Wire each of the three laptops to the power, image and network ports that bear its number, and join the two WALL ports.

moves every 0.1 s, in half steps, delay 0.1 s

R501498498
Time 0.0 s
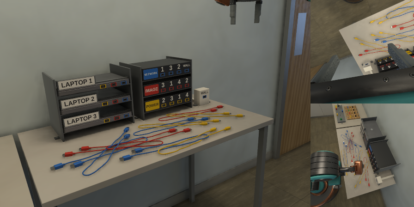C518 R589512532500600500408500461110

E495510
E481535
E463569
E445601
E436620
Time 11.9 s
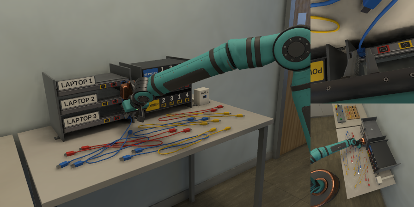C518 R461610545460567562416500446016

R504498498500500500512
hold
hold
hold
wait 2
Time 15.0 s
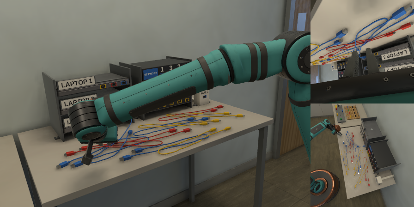C518 R452601455499564577400500500018

R504480510494504500500
R510480534486510500500
R516492560476516502500
R521516582470522502500
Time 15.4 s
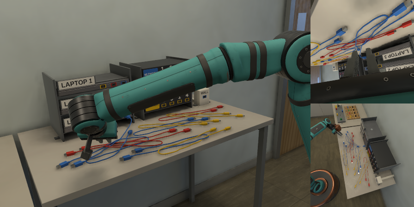C518 R452599458502567574400500502018

R521538587468524503500
R519552573472520502500
R516556555478516502500
R511548533486510502500
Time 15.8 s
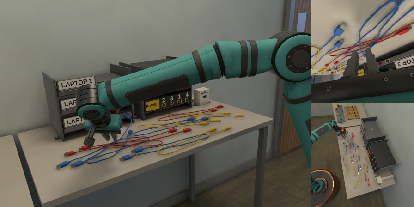C518 R455605471509579561401500515018

R507536517492506501500
R503520506
hold
hold
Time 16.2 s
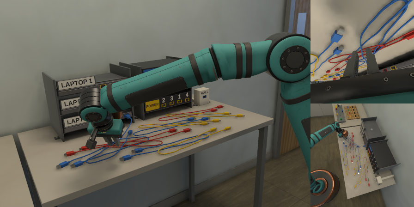C518 R456612474511582557402500518018

hold
R504512509500502502500
R505528517
R506544521500504500500
R505546517500502500500
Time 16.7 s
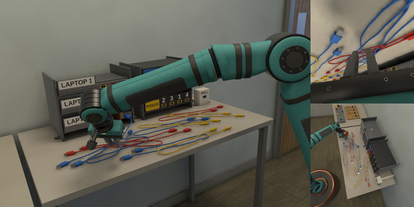C518 R456613475510582557402500519018

R504540509
R503530505
R504516501
R504506499500500500482
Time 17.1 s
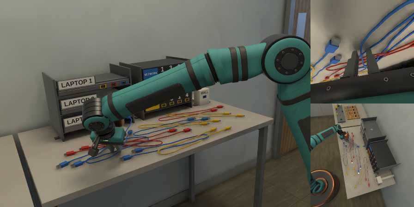C518 R457620478511582557402500520018

hold
hold
hold
hold
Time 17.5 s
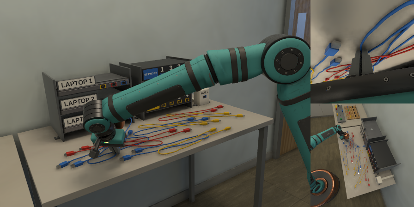C518 R457622478511582557402500520002

R502494500
R502488498
R503480493
R504474487
R504478487
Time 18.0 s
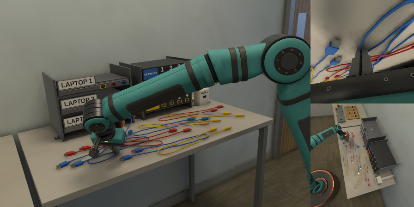C518 R457621477511582557402500520002

hold
hold
hold
R503492485
R504486469
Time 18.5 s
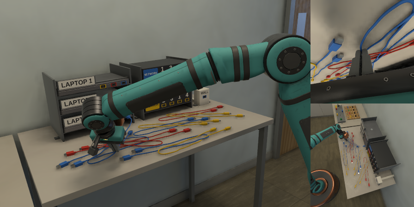C518 R457618476511582557402500520002

R507476442
R507468421
R507460401500504500500
R504458389500508500500
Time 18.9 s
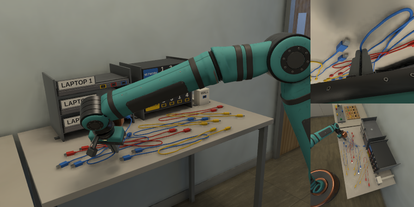C518 R457616469511582557402500520002

R495462383498514500500
R483470383498518500500
R460486392498522500500
R438502405500524500500
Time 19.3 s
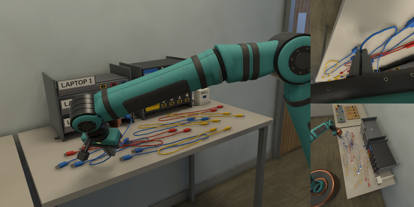C518 R457610451514582556403500525002

R416520420500522500500
R405530437500520500500
R401536447500516500500
R402538455500512500500
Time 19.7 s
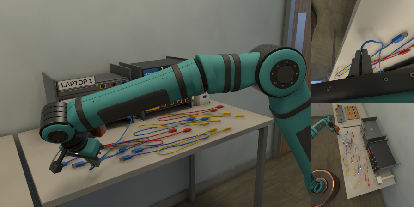C518 R445612437521582554407500537002

R410536462
R422532467500504500500
R440524475
R457516478498502501500
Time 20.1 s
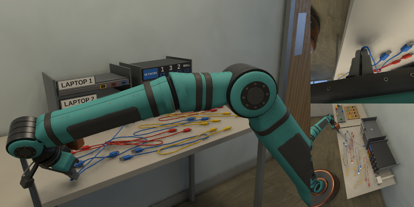C518 R430618431525581553410500543002

R473508482
hold
hold
hold
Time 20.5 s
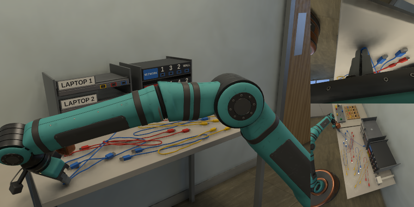C518 R424621431526581553410500544002

hold
R509496505495498503516
R518494522
R521478530496496502500
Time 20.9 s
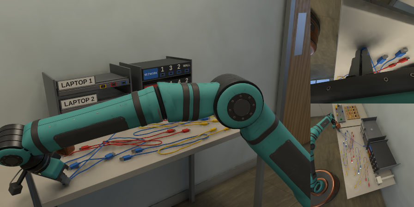C518 R424621431526580553410500544005

R524460531500496500510
R537430544505496497500
R554406558511496495500
R576394577518496491500
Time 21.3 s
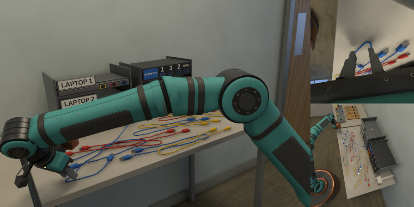C518 R428617435525581554410500543028

R588394585523494492500
R586408582523494492500
R578424572520494491500
R559446555516496493500
